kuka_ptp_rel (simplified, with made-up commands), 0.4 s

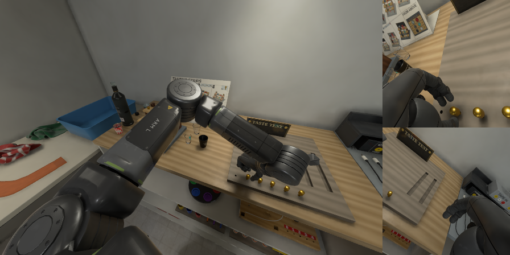R joints 124 82 -95 127 88 -72 32, 400 -302 233, 9 2 -100, 96 26 9, 72, tips 15 3 125, 24 90 126, 6 90 125, -10 40 66, -21 39 59. L joints 106 13 -110 106 73 -97 137, 452 57 62, 0 0 -100, -70 -71 0, 25, tips 15 -27 124, 24 -67 126, 6 -67 126, -10 -40 66, -21 -39 59. Torso joints 285. Base. Head 37 34. Camera 85 51 511, 63 50 -59, 60 -80 -3

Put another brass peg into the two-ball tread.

L: PTP_REL {A1 -1.40, A2 -0.32, A3 -0.84, A4 -0.34, A5 -1.35, A6 0.62, A7 0.68}
